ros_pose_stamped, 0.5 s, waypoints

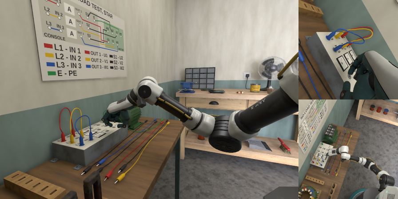R 583 -409 91, 26 -16 -95, 93 31 20, 8, tips 18 31 106, 18 63 108, 7 44 74, -10 40 66, -21 39 60. Base. Camera 291 123 306, 25 -95 -17, -97 -25 -2
pose: {position: {x: 0.5828, y: -0.4094, z: 0.0906}, orientation: {x: 0.587, y: 0.795, z: 0.011, w: 0.153}}
gripper: {position: 0.0079}
thumb: {thumb_x: 0.0178, thumb_y: 0.0306, thumb_z: 0.1063}
index: {index_x: 0.0177, index_y: 0.0633, index_z: 0.1079}
middle: {middle_x: 0.0067, middle_y: 0.0437, middle_z: 0.0740}
ring: {ring_x: -0.0097, ring_y: 0.0399, ring_z: 0.0657}
little: {little_x: -0.0214, little_y: 0.0388, little_z: 0.0597}
base: {forward: 0.0000, left: 0.0000, turn_left: 0.000}

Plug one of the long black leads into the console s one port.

pose: {position: {x: 0.5101, y: -0.3333, z: 0.0561}, orientation: {x: 0.717, y: 0.684, z: 0.121, w: -0.064}}
gripper: {position: 0.0083}
thumb: {thumb_x: 0.0178, thumb_y: 0.0298, thumb_z: 0.1064}
index: {index_x: 0.0176, index_y: 0.0631, index_z: 0.1079}
middle: {middle_x: 0.0066, middle_y: 0.0431, middle_z: 0.0735}
little: {little_x: -0.0212, little_y: 0.0388, little_z: 0.0599}
base: {forward: -0.0001, left: 0.0000, turn_left: 0.000}
